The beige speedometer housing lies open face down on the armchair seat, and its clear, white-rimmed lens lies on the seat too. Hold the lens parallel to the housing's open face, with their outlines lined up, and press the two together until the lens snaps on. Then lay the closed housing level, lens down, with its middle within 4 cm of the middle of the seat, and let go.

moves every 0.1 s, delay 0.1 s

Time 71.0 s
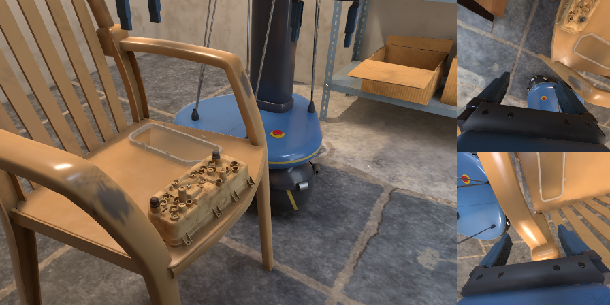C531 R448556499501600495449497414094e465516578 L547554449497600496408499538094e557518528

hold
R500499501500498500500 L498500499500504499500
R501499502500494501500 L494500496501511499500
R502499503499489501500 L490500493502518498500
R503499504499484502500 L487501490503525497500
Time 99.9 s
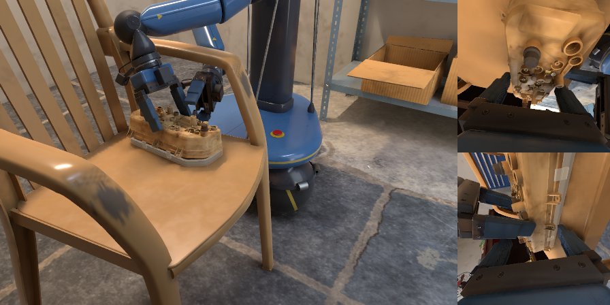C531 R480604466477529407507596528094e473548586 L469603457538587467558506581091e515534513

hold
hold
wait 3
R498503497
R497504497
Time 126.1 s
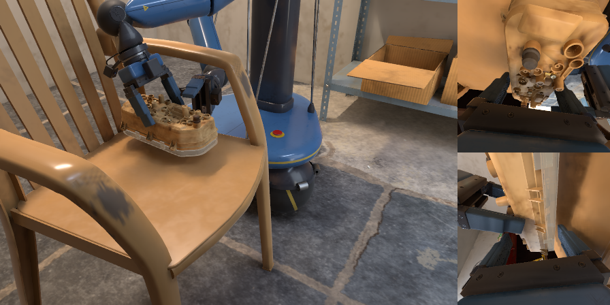C531 R479599464476508403502600508094e474547584 L465597456542588478556494583092e509528508

R522505502501493500500 L500514505497501501500
R518504492502492500500 L502516508496501501500
R510502490502493500500 L503513509497501501500
R504500491501496500500 L502509506498500501500
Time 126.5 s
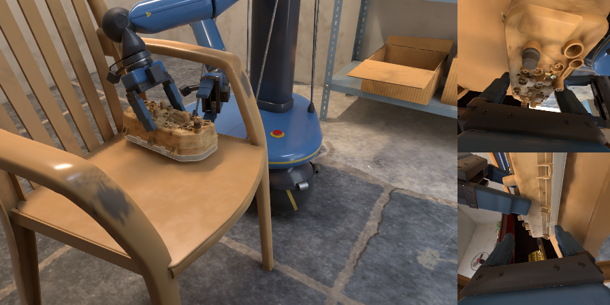C531 R487601465485510402501600510069e475547583 L466603458540588474557499582092e511531511

R501500493501498500500 L500505502
R499500496 L500503500
hold
hold
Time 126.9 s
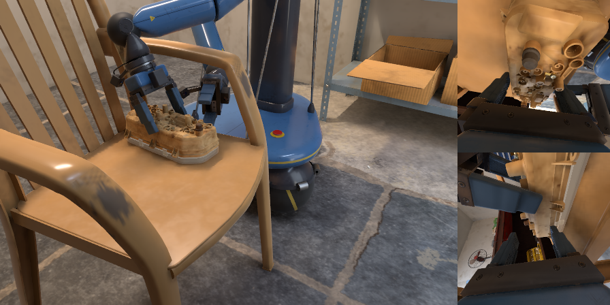C531 R487601462488511401501599511066e475547581 L466605459539588473557500582092e511531511

hold
R499500499
R498501498
R499504498500500499500 L501501501501500499500
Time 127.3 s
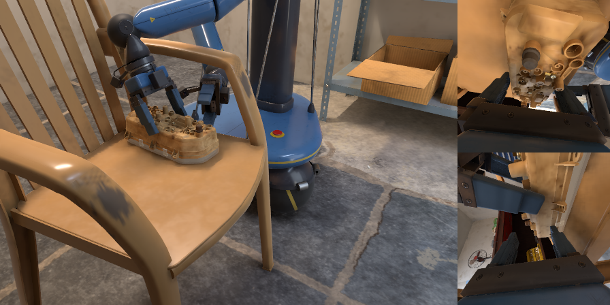C531 R486601462488511401501599511066e475547581 L466605459539588473557500582092e511531511

R500506499 L502502502
R500508500501500499500 L503504502502500499500
R500508501502500499500 L503505502
hold
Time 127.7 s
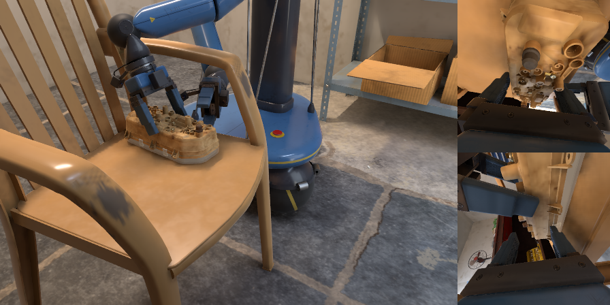C531 R486603462488511401502599511065e476546579 L466605459539588472557501582092e511531511

hold
R499508500 L502503500
R499510500 L501502499503500498500
R499511500 L500501498504500497500
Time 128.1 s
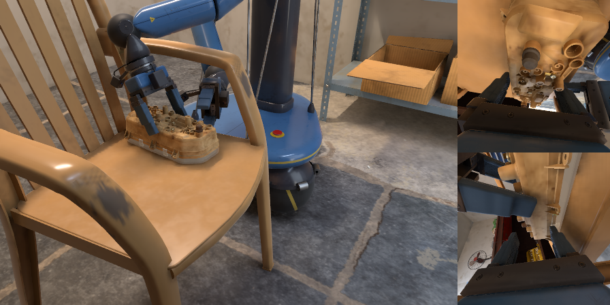C531 R486604462488511401502599511064e476546578 L466605459539588473557500582092e510531511

R499512500503500499500 L500501498505500496500
L500500498507500495500
R499511502504499499500 L500499498508501495500
L500499498508501495500
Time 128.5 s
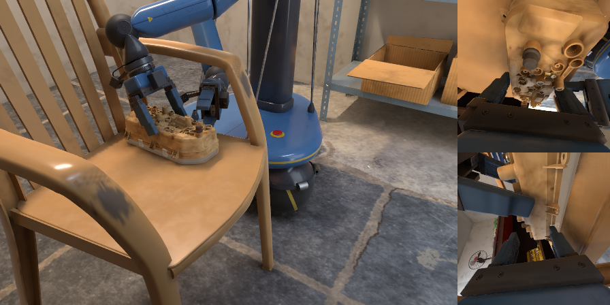C531 R486604461487510401502599510063e476546577 L466605459541588475556497583092e508528509

R499512502 L500499498507501495500
L500499498507501495500
L500500498507501496500
L500500498
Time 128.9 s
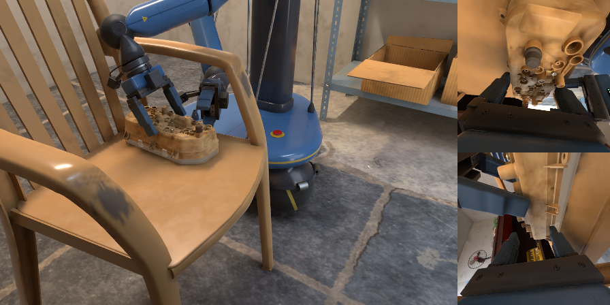C531 R486604461488510401501599510063e476546577 L465604458544587479556491582092e504525506

hold
hold
R500506501502500499500 L500501499502501499500
R500501501501500500500 L500501500500500500500
